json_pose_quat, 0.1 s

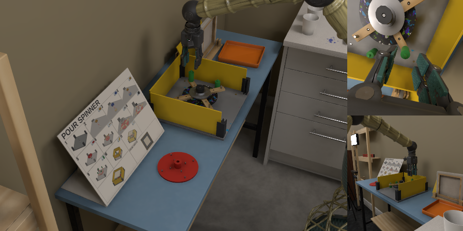R 867 -151 151, 0 0 -100, 100 -4 0, 42. Base. Camera 331 1327 1173, 30 -71 -64, -92 -38 -1
{"arm": {"position": [0.867, -0.151, 0.151], "rotation": [0.002, 0.720, 0.694, 0.001], "gripper": 0.042}, "base": [0.000, 0.000, 0.000]}

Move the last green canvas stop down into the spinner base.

{"arm": {"position": [0.867, -0.151, 0.132], "gripper": 0.038}}
